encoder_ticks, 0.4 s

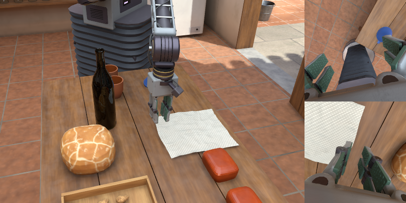R joints 109 1 119 68 -123 -71 -17, 599 -611 104, -4 -3 -100, -65 -76 5, 26. L joints 123 8 -94 78 -58 98 -109, 500 -89 378, 0 0 -100, 0 -100 0, 112. Torso joints 254. Camera 962 -1334 703, -39 73 -56, 88 48 1
3287,2054,3406,2821,651,1238,1853,26,3448,2141,982,2930,1384,3162,803,112,254

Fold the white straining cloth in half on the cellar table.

3227,2083,3418,2749,672,1254,1939,26,3449,2142,983,2931,1384,3163,803,112,254
